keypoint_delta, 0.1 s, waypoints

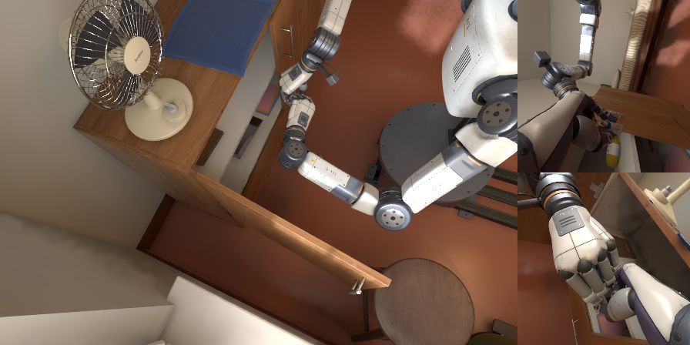R -19 936 614, -1 100 3, -94 0 -35, 6, tips 16 31 124, 16 62 126, 7 44 68, -10 42 60, -21 40 54. L -10 925 589, -29 56 78, -62 51 -59, 12, tips 15 -27 124, 15 -67 126, 6 -43 74, -10 -40 66, -21 -39 59. Base. Camera 1038, -14 92 35, 99 15 0

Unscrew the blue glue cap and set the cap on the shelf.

R501500501494500497506500501t500505499i501496499m500500500r500500499l500501498 L500500500486475512517524488t501500500i501500500m500500499r500500499l500500499 B500500500
